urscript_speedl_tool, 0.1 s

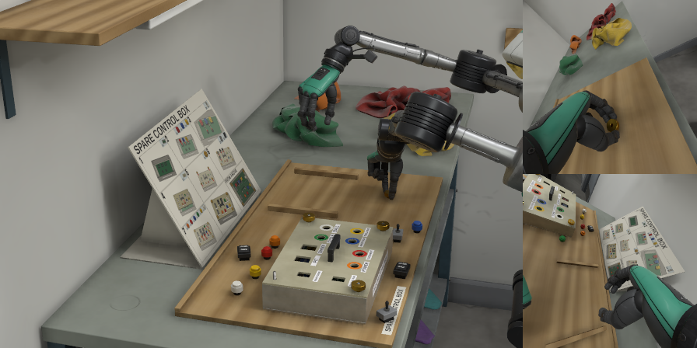R 131 713 2038, 0 100 1, -77 0 -63, 37, tips 15 21 124, 23 72 125, 6 73 125, -10 40 66, -21 39 60. L 302 868 1962, 1 100 -1, 4 -1 -100, 20, tips 15 -28 124, 24 -62 126, 6 -64 125, -10 -40 66, -21 -39 60. Base. Camera 898, -1 38 92, 100 2 0

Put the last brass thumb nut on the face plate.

speedl(in_tool([0.000, 0.000, 0.000, 0.00, 0.00, 0.00]), a=5) # right
rq_move(157) # right
set_thumb([0.000, 0.000, 0.000]) # right
set_index([0.000, 0.000, 0.000]) # right
set_middle([0.000, 0.000, 0.000]) # right
set_ring([0.000, 0.000, 0.000]) # right
set_little([0.000, 0.000, 0.000]) # right
speedl(in_tool([0.000, 0.000, 0.000, 0.00, 0.00, 0.00]), a=5) # left
rq_move(245) # left
set_thumb([0.000, 0.000, 0.000]) # left
set_index([0.000, 0.000, 0.000]) # left
set_middle([0.000, 0.000, 0.000]) # left
set_ring([0.000, 0.000, -0.010]) # left
set_little([0.005, 0.000, -0.011]) # left
set_base([0.000, 0.000, 0.00])
